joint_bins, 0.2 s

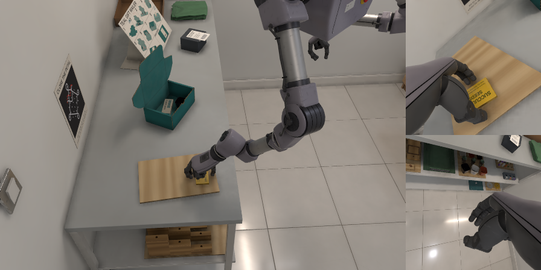R joints -54 24 139 12 -71 8, 123 -319 199, -42 -7 -91, 89 16 -43, 31, tips 15 24 124, 23 70 125, 5 69 125, -11 40 66, -27 38 59. L joints -44 17 82 -51 -27 107, 127 436 22, 1 0 -100, -67 -75 -1, 68, tips 15 -5 124, 24 -88 125, 5 -88 125, -11 -40 66, -27 -38 60. Torso joints 774. Base. Camera -487 1005 1110, 50 -48 -72, -70 -72 -2

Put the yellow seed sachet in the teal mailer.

128 128 128 128 128 128 81 128 128 128 128 128 128 128 128 128 128 128 128 128 128 128 128 128 128 128 128 128 130 128 125 128 127 131 128 128 131 128 128 128 128 128 128 128 128 128 128 128
